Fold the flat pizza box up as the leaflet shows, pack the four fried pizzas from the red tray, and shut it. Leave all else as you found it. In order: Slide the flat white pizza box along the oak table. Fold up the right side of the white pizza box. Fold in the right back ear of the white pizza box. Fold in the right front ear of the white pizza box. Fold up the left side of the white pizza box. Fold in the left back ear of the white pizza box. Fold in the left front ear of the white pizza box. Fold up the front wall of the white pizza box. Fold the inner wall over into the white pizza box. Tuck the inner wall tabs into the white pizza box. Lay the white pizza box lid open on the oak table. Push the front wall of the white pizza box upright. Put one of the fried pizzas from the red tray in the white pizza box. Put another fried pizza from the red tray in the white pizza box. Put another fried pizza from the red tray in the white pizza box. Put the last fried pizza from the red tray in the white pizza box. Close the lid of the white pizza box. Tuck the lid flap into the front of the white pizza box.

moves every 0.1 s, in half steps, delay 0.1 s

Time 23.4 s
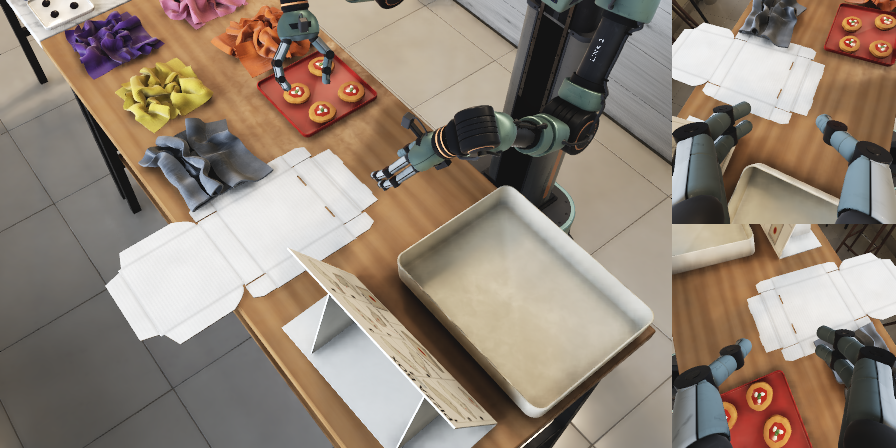C556 R478778536511576436405490471072t500455645i512544646m488544646e526774615 L523778475442576529555510583072t500545646i512456647m488456647e613774498

R501538502e499540498 L501538502e497540499
R501536502e496540497 L501536502e496540500
R501526502e493536495 L503526501e494536496
R503514501e496522495 L503514501e496524495
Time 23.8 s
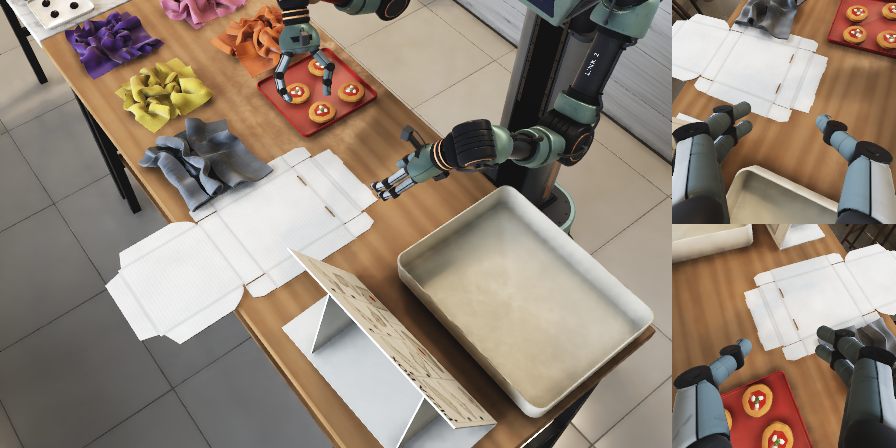C556 R478786536511576436405490471072t500455645i512544646m488544646e525783615 L523786475442576529555510583072t500545646i512456647m488456647e612783497

hold
hold
hold
hold
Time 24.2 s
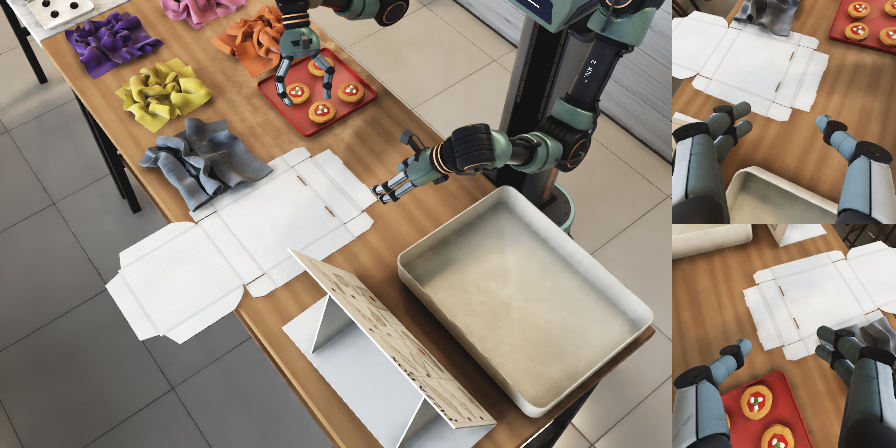C556 R479788536511576436405490471072t500455645i512544646m488544646e525786614 L523788475442576529555510583072t500545646i512456647m488456647e612786497

R501500502
R495510494 L489510501
R481532469 L462530500
R469552450 L439548498
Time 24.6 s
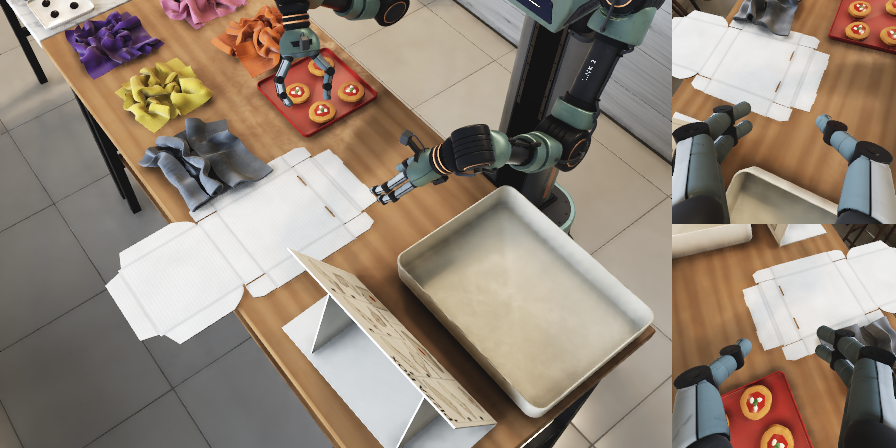C556 R478789535511576436405490471072t500455645i512544646m488544646e525786614 L522789475442576529555510583072t500545646i512456647m488456647e611786498

R465560441 L428556497
R466558443 L430554498
R467558445 L433552499
R467558445 L433554499
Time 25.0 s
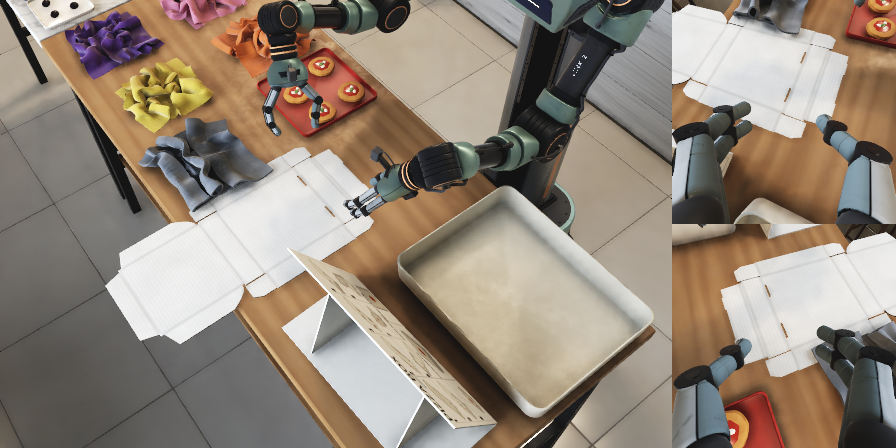C556 R470802523512576437405491471072t500455645i512544646m488544646e525783604 L507801475442576530555509583072t500545646i512456647m488456647e601784502

R467558445 L433554499
R468556447 L433554499
R470552452 L437550497
R474548459 L441546498
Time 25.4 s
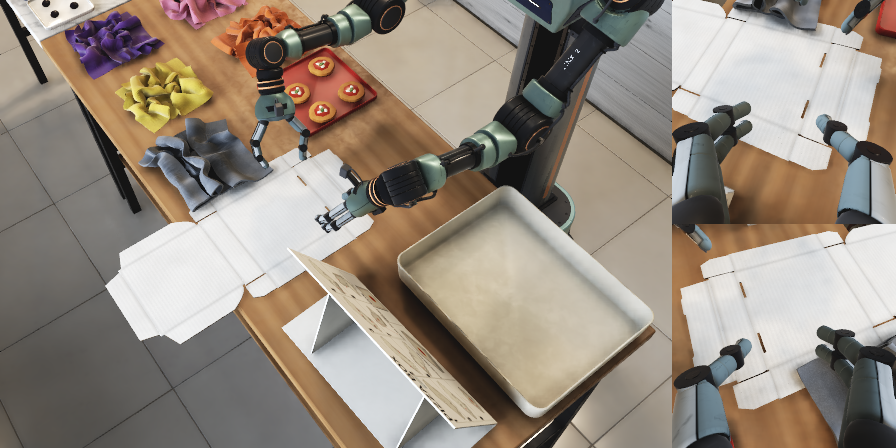C556 R462816509512576437405491471072t500455645i512544646m488544646e518773593 L490815475442576530556509583072t500545646i512456647m488456647e588775502

R488538479 L462540499
R500528496 L480536501
R504514503 L495524503
L501508502
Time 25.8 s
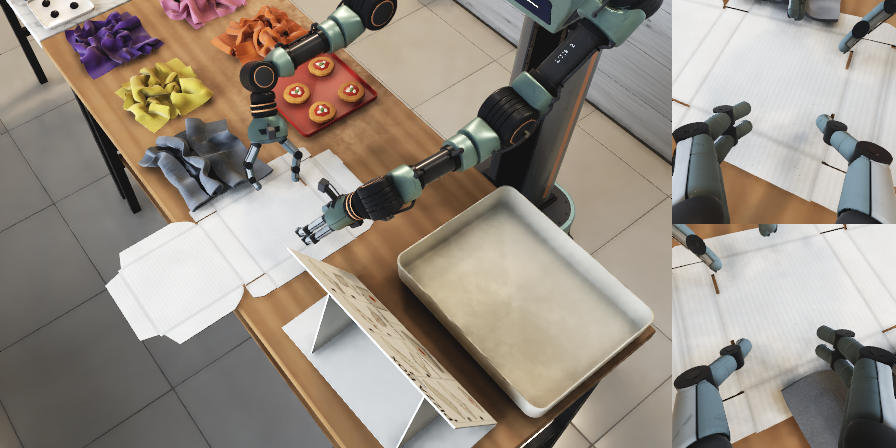C556 R459825505512576436405491471072t500455645i512544646m488544646e516768590 L482824474442576530555510583072t500545646i512456647m488456647e582768500

L503500501
hold
hold
hold
hold
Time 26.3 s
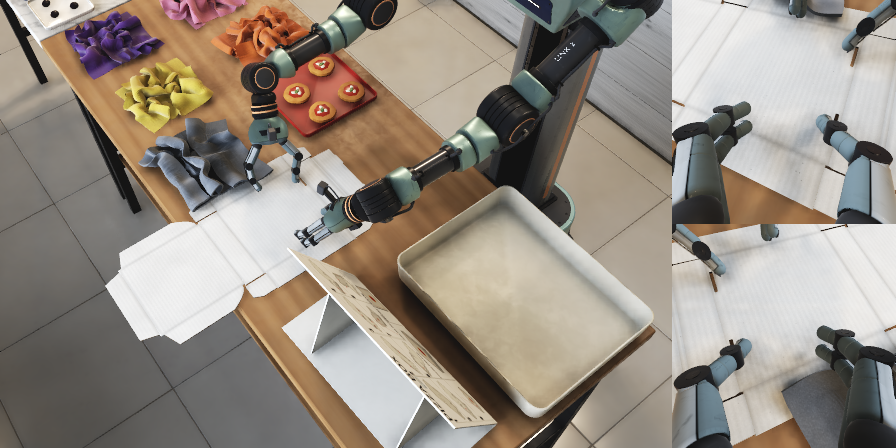C556 R459825505511576436405490471072t500455645i512544646m488544646e516768590 L482825474442576529555510583072t500545646i512456647m488456647e582768500

hold
R504496503 L505496502
hold
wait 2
R510498506 L509500509
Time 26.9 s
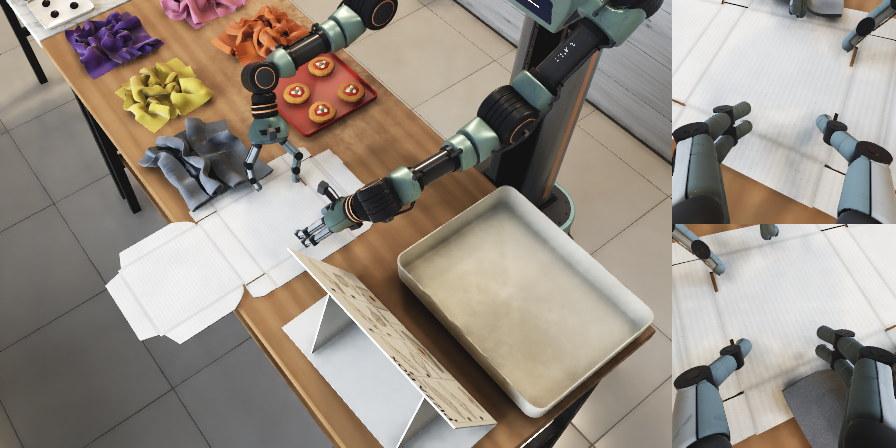C556 R459825505511576436405490471072t500455645i512544646m488544646e516768590 L482825474442576529555510583072t500545646i512456647m488456647e583768500

R515500513 L515502513
R518504514 L515504513
R512506510 L512504510
R510508506 L511506508
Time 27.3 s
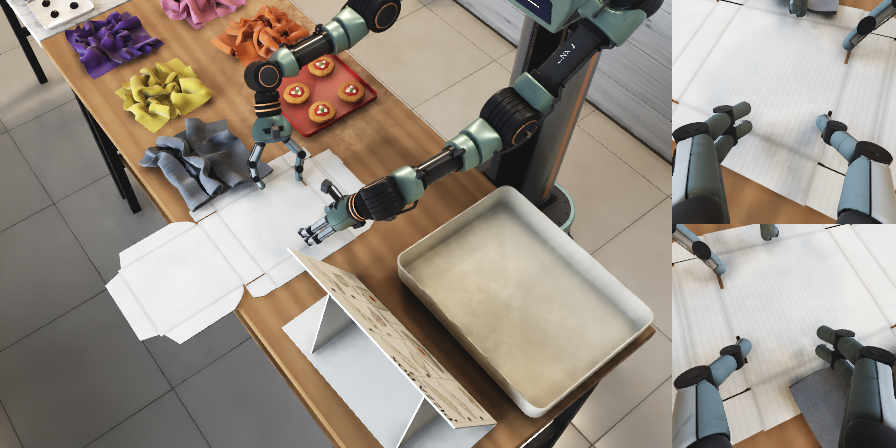C556 R461825507511576436405490471072t500455645i512544646m488544646e518772592 L484825476442576529555510583072t500545646i512456647m488456647e585772502

R510504506 L510506506
R513504509 L512504507
R514504511 L514504511
R511504508500500500500 L511504508499500498500t500502500
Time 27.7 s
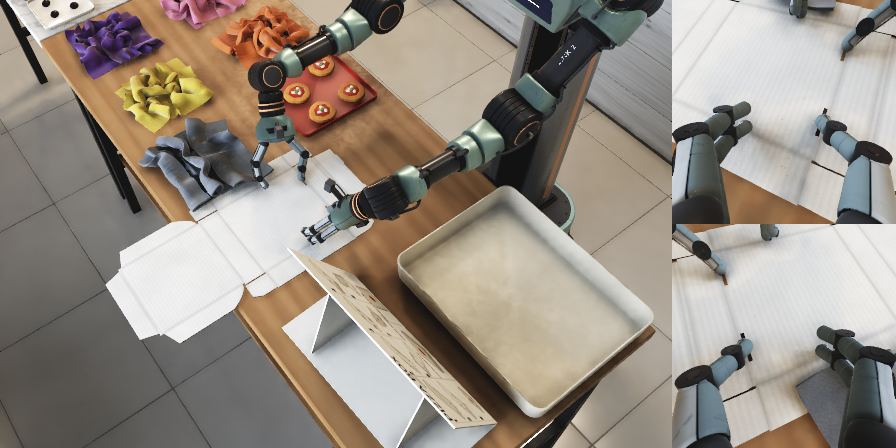C556 R463827508511576436405490472071t500456645i512544646m488544646e520774593 L486826477442576529555510583071t500544646i512456647m488456647e587774503

Rt500498500
Rt500497500 Lt500503500
hold
Rt500496500
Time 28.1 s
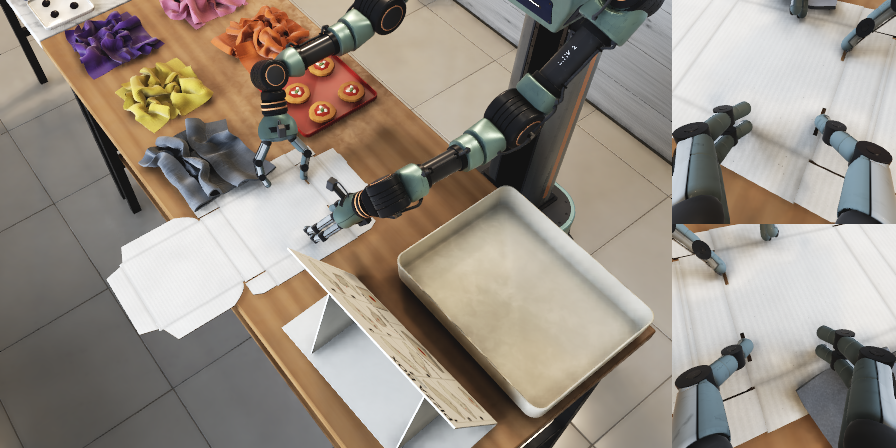C556 R464827509511576436405490472070t500456645i512544646m488544646e521776594 L487827478442576529555510583071t500544645i512456647m488456647e587775504

Rm500501500 L504504503t500504500
hold
Rt500495501
Lt500504500
R503496501 L504498503t500505500
R503490501 L503492501
R502478499t500497500 L500480500
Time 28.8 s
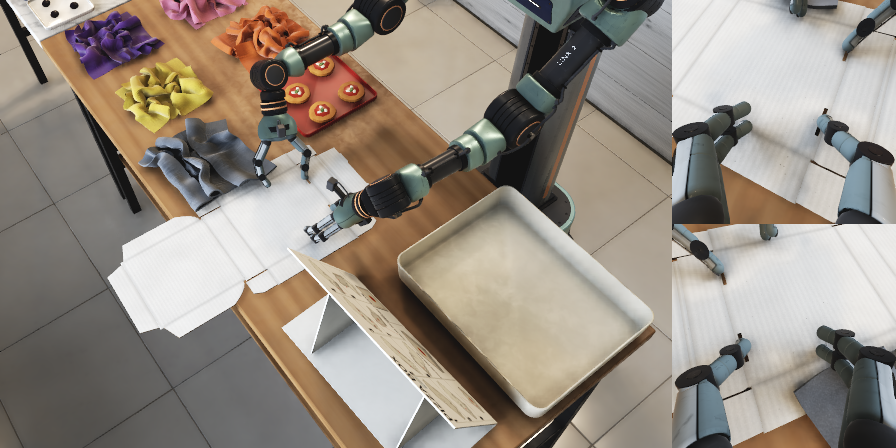C556 R464826509512576436405491472074t500453646i512544646m488544646e521776594 L487826478443577529555509583074t500547645i512456647m488456647e587775504

R500470500t500501499 L500470500t500499500
R501476502t500503499 L501474502t500497500
R501486502 L501488502
L501494502
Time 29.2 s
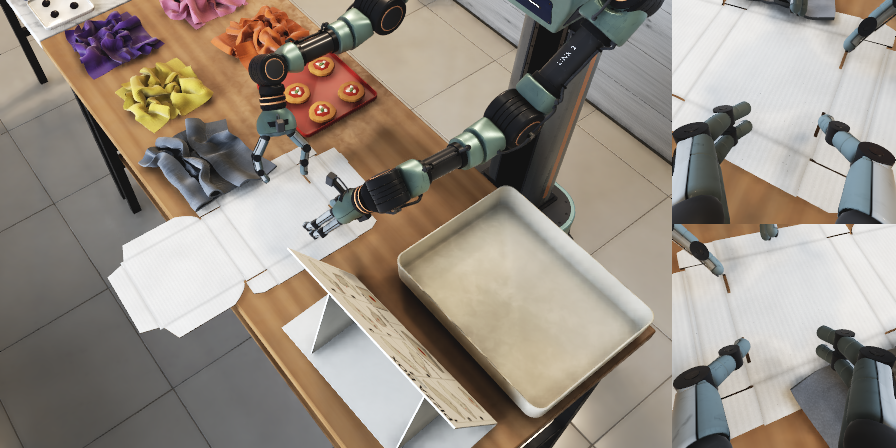C556 R464822509511576436405490472073t500454645i512544646m488544646e521776594 L487822478442576529555510583074t500547645i512456647m488456647e587775505

hold
hold
hold
R496502497 L494502496
R491506495 L487504491
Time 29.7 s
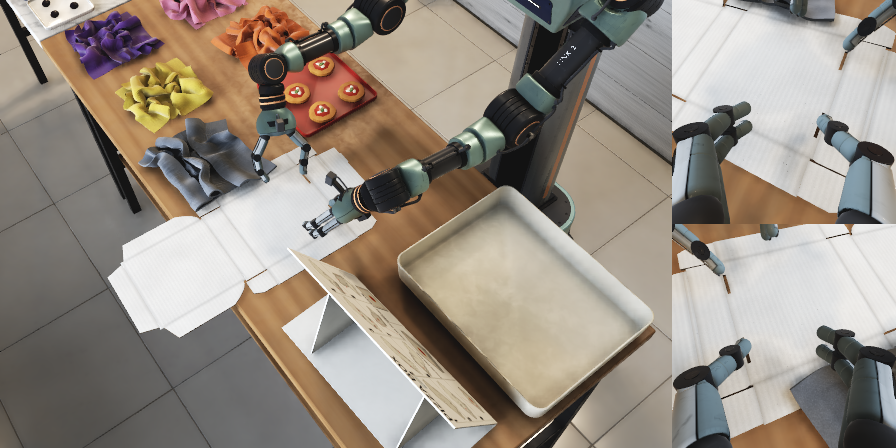C556 R464822509511576436405490472073t500454645i512544646m488544646e521776594 L486822478443576529555510583073t500546645i512456647m488456647e587775505

R494506496 L489506492
R499504498 L496506497
hold
hold
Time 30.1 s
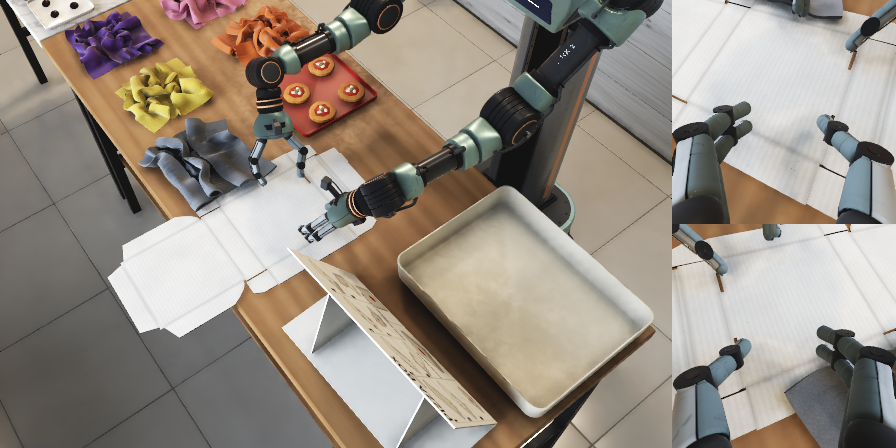C556 R462824507511576436405491472073t500454645i512544646m488544646e519774593 L484824476443577529555510583073t500546645i512456647m488456647e585772502

hold
L504498503
hold
hold
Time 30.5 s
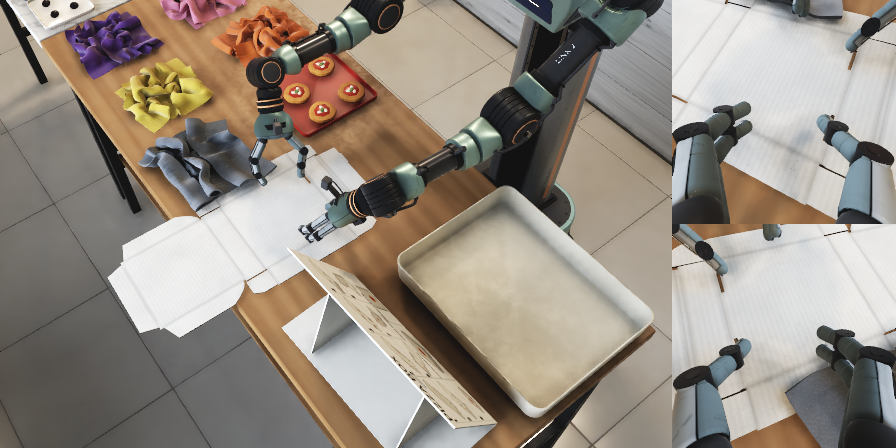C556 R462823508511576436405490472073t500454645i512544646m488544646e519774593 L484824476443576529555510583073t500546645i512456647m488456647e585772503

R507504505 L506504504
R511510508 L512510507
R512512507 L512512507
R510508506 L510508506
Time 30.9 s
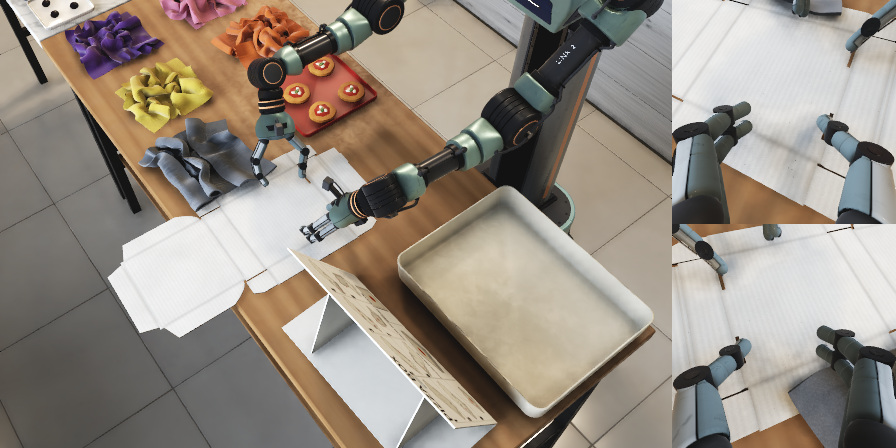C556 R463825508511576436405490472073t500454645i512544646m488544646e521775594 L486825477443576529555510583073t500546645i512456647m488456647e586774504

R510506506 L510506506
R510504506 L511504508
R513504509 L513502509
R514504511 L513504509
